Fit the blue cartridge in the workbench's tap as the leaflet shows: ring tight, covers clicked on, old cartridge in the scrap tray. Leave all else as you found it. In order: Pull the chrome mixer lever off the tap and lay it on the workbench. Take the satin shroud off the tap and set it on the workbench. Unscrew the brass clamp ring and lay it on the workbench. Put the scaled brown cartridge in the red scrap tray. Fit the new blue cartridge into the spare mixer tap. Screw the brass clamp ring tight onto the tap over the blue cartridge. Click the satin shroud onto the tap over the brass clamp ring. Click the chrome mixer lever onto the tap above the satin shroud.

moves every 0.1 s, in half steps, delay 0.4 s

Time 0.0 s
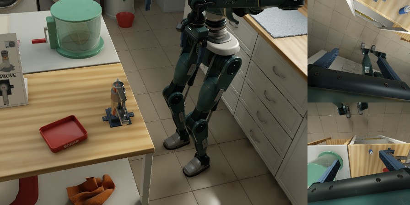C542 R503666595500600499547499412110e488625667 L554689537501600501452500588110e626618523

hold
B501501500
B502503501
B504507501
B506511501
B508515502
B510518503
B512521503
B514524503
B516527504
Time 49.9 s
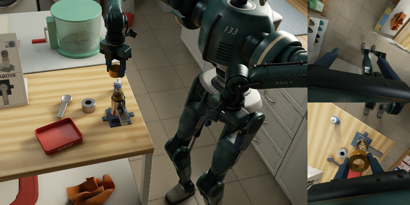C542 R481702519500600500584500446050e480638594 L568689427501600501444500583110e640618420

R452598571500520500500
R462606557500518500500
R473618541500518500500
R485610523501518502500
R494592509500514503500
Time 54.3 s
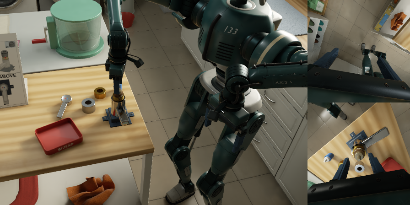C542 R484720514500600501489501401053e477643587 L568689427501600501444500583110e640618420

hold
hold
hold
R500500500500500500468
hold
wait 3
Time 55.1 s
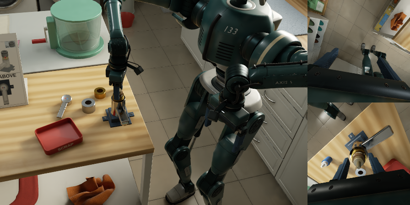C542 R484725514500600500486500401053e477647585 L568689427501600501444500583110e640618420

hold
R500490500
R500472500
R499450498499508498500e506470508
R495438496499520498500e507466510
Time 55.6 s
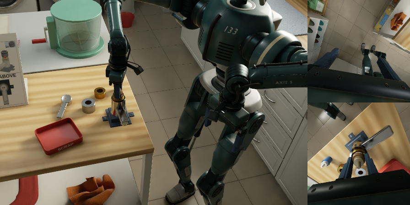C542 R484725514500600500486500401033e477647585 L568689427501600501444500583110e640618420

R484444492499532498500
R467466482499542498500
R445490471499556498500
R423512457499574498500
R412526449496584498500
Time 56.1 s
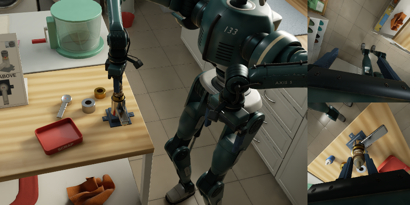C542 R484716514500600500479500402033e478642587 L568689427501600501444500583110e640618420

R409530447496588501500
R407528448496588501500e500516441
R407526448494588502500
R407530448495588503500
R411540450495588503500
